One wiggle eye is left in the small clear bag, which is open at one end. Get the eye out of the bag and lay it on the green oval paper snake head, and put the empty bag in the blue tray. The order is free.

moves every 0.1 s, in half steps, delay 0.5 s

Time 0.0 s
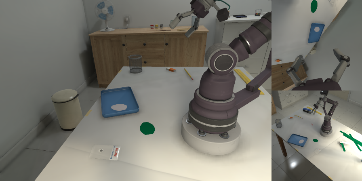C527 R534527402436574519435460436092e589508356

hold
R490508500510488498500
R477520499524472493495
R460536499540452487500
R449546497552436483495
R440554491561426479500
R435558487565420478497
R431558482567418480500
R432558480567416480496
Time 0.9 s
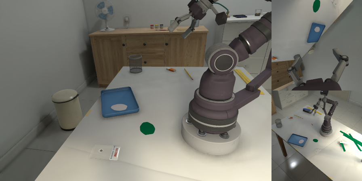C527 R532529402436574519441467426087e589508357

R431558475565416478500e444454518
R432560472565416478497e420444508
R428560467564416479500e396440498
R426560464561414479497e377448496
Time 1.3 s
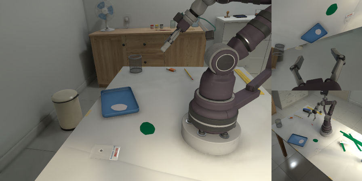C527 R521539401437576518479505402081e587506361

R427560459561412479500e373462497
R431562451559412480496e380480496
R439562441558412481500
R446560430558410481497
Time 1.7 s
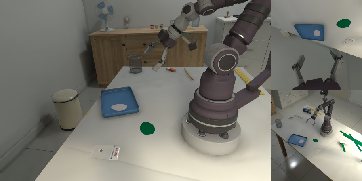C527 R509549397439577517531543415076e578498365

R453560423558410481500
R461560420558408481500e424514485
R464560418556408482500e426520489
R464560415555408484500e427526490
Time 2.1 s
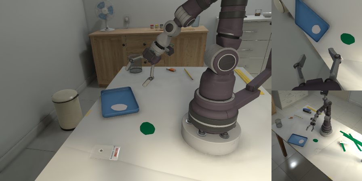C527 R496560389441580514572559463069e556491364

R465560412553408482500e426532489
R468560410552406483497e428540485
R474556411548410485500e434542486
R479552415545416488500e441544485
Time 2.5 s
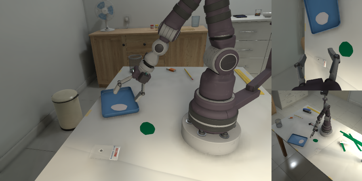C527 R488571376444582512581551527067e541492362

R487544426536430489500e450542491
R491536438529442492500e460538492
R494524457518460495500
hold
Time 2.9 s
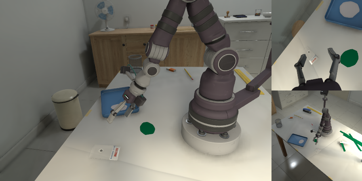C527 R482582361448585509554525580067e528497360

hold
hold
R500500500500500500500
hold
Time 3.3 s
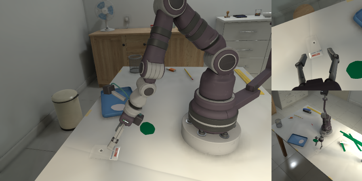C527 R479589348450586506516503599064e518505358

R500508500502500503500
R502518499501500509500
R500528497502500513500e475532493
R502532496502500513500e472538495
R502530496501498509500e476536497
R502524499e481528501
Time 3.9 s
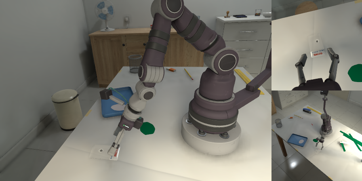C527 R479590347450587505511500599064e517506357

R502516499e488518504
hold
R500504500
hold
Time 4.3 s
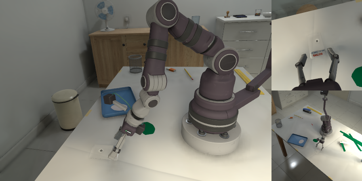C527 R479594346445583506511499599064e513511356

hold
R500500500500500500493
hold
R500498500
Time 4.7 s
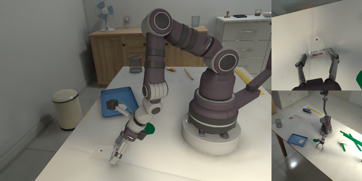C527 R479598346443582506510499600064e511515356

hold
R500498500498500501493
hold
R500498500500500500492
R500496500
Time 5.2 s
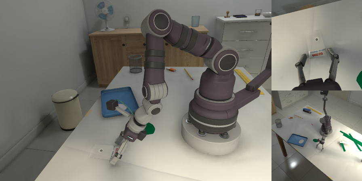C527 R479598346443582506510499600064e510515356

R500496500500500500490
R500494500500500500490
R500494500500500500490
R500494500500500500490
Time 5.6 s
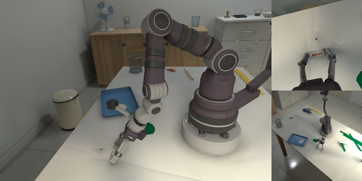C527 R479598346443582506510500600053e511515356

R500496500500500500490
R500496500500500500490
R500498500500500500490
R500500500500500500490
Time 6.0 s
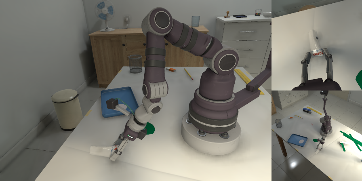C527 R479597346443582506510500600037e511514356

R500500500500500500492
R500500500500500500495
hold
hold
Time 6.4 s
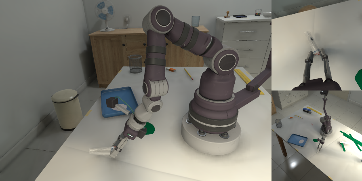C527 R479596346443582506510500600020e511513356

hold
hold
hold
hold
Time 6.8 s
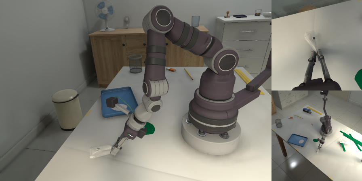C527 R479596346443582506510500600003e511513356

R510486503500512497500
R520472503500524493495e515476497
R533466506499540491500e517476496
R545470508497552492500e511486495
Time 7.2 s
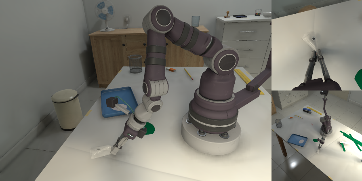C527 R479596346443582506510500600002e511513356

R554476511498562494500e503498493
R557482511498568494500e498504490
R560490512497570495500
R560498512497570495500
R562504512497572495500
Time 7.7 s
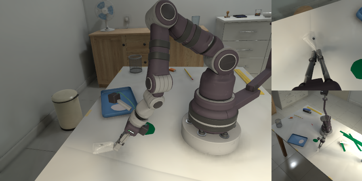C527 R482592347447584512522500598002e514510356

R561510511495570493500
R557512511495566496500
R551512510495560496500
R543512509496550498500
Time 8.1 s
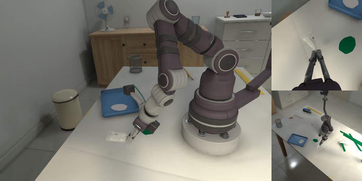C527 R492589349458586529558500582002e514510354

R533510506496538498500
R520506503499524498500
hold
hold
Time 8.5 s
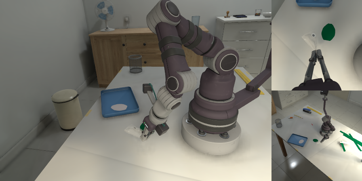C527 R503590351476588541586500551002e514511351

hold
hold
hold
R500500500497500500500
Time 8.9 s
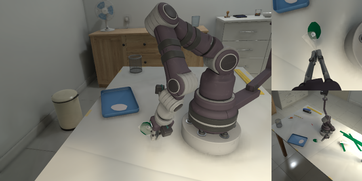C527 R509591352487589544596500528002e513512352

R496504508490500497500
R489506515480500497500
R488498518470500492500
R491486519461500490500
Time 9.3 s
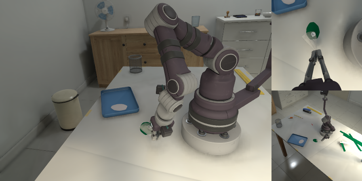C527 R509591352488589544597500526002e513513352

R493480517458500488500e543462599
R494478519458500488500
R495478518458500488500
R495480518459500490500
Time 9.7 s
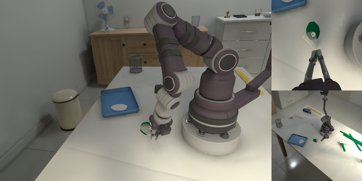C527 R509592353490591539597500526002e513512355

R494482516464500491500
R495484513468500493500
R497488507477500495500
R500490500484500494500
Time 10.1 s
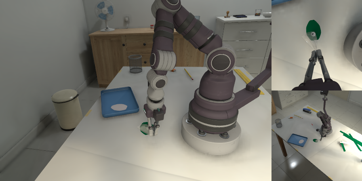C527 R507589356496599516597500526002e519505372

R502492496488500496500
R503490493489500495500
R505478489489500495500
R504466488490500497500
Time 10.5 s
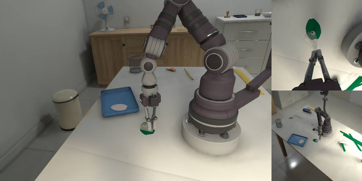C527 R506586359502600492596500526002e528503382

R503472490493500497500
hold
hold
hold
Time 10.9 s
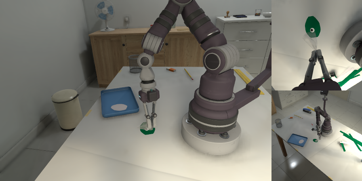C527 R507584359505598483596500526002e530503384

R477492519504500502500
R451486542511500505500
R427488566519500506500
R418496585526498509500
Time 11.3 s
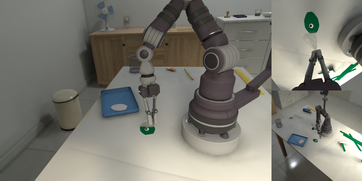C527 R507580357506597479596500527002e533501383

R418506602534498510500
R423516616541498513500
R432522626546498514500
R444524632550498516500
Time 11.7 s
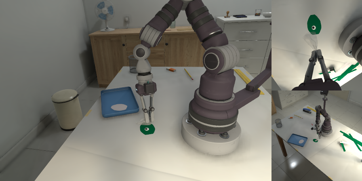C527 R504578360506598481596500527002e533501383

R458524638553498516500
R469522640553498516500
R479520637552498515500
R486522630549500514500
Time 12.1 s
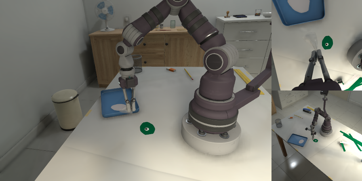C527 R489579376501600498596500528002e526504382

R489534606541500513500
R489546579530500508500
R490548551521498505500
R491542533512498504500
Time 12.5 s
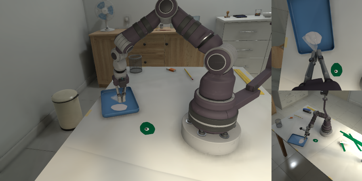C527 R481583400491596527596500529002e520510382

R495526518507500503500
hold
hold
hold
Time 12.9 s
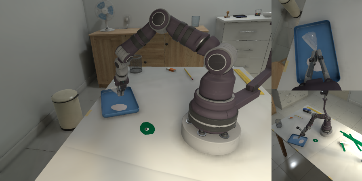C527 R479589419485585550596500529002e517517385

R500500500500500500538
hold
hold
hold
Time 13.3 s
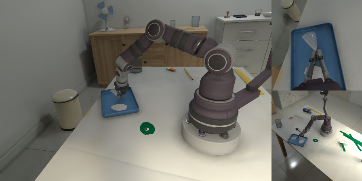C527 R478595424484582555596500529002e515523386

hold
hold
hold
hold
